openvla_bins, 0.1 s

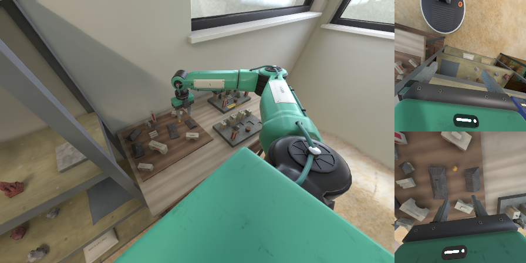R -75 -95 756, 0 67 74, 84 -41 36, 54. L -383 220 148, 0 67 74, -75 49 -44, 110. Base. Head -41 48. Camera 1480, 0 -67 -75

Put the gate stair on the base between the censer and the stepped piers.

110 134 126 130 126 127 126 128 128 128 128 128 128 255 128 128 128 128 128
